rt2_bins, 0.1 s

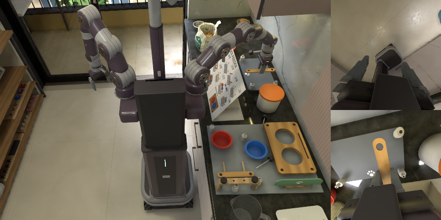R 318 -640 119, 0 0 -100, -100 0 0, 27. L 240 368 143, 0 0 -100, 64 -77 0, 94. Base. Camera -930 -26 1260, 64 1 -77, -4 -100 -4

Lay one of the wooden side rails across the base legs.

0 127 127 128 128 128 128 254 128 128 128 128 128 128 0 128 128 128
